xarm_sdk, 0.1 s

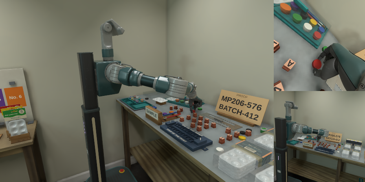R 610 -207 15, 0 0 -100, 94 34 0, 18, tips 15 24 125, 15 70 125, 7 43 74, -10 40 66, -21 39 60. Base. Camera -270 -1091 488, 42 87 -25, 90 -44 -4
arm.set_servo_cartesian([610.4, -206.8, 15.0, -179.9, -0.1, 109.7])
arm.set_gripper_position(155)
arm.move_thumb(14.9, 23.9, 124.6)
arm.move_index(14.9, 69.6, 125.5)
arm.move_middle(6.6, 43.3, 74.1)
arm.move_ring(-9.6, 39.9, 66.0)
arm.move_little(-21.1, 39.0, 59.6)
base.move(0.0, 0.0, 0.0)

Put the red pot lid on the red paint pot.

arm.set_servo_cartesian([610.4, -206.7, 13.6, -180.0, -0.1, 109.7])
arm.set_gripper_position(23)
arm.move_thumb(15.3, 29.5, 123.8)
arm.move_index(15.9, 65.6, 124.5)
arm.move_middle(6.5, 43.4, 72.6)
arm.move_ring(-9.6, 39.8, 64.9)
arm.move_little(-21.0, 38.9, 58.6)
base.move(-0.1, 0.2, 0.0)
